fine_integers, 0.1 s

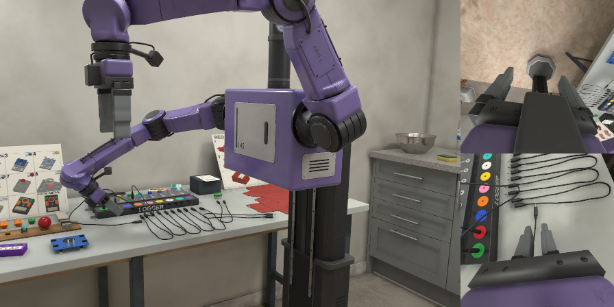R 368 -526 62, -70 -2 -71, -3 100 0, 19. L 537 151 429, 0 0 -100, 0 -100 0, 94. Base. Camera 722 899 503, -50 -85 -16, -87 50 1
36791,-52577,6233,380,-23587,164,1927,53654,15081,42853,-31409,-2,4,9400,0,0,0

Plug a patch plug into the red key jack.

35159,-52814,5412,489,-22450,159,1927,53638,15103,42854,-31407,-3,4,9400,2,0,0
